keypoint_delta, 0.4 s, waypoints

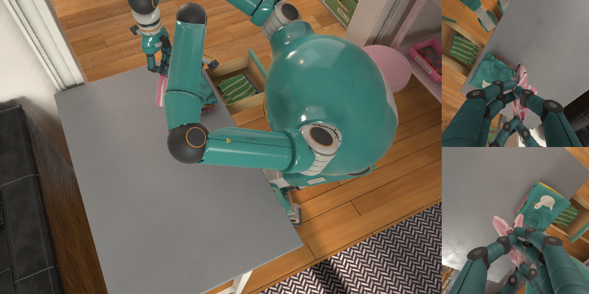R -159 790 718, 9 99 -6, 52 0 85, 0, tips 0 -5 144, 12 5 145, -12 1 147. L -81 790 679, -9 99 6, -52 0 -86, 0, tips 0 4 144, 12 -8 145, -12 -5 147. Base. Camera 1740, 2 87 50, 100 -2 0

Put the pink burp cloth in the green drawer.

R501499500500500501500500501t500522486i500484492m500480488 L502500500499499500499499500t500478486i500517491m500522488 B466503367
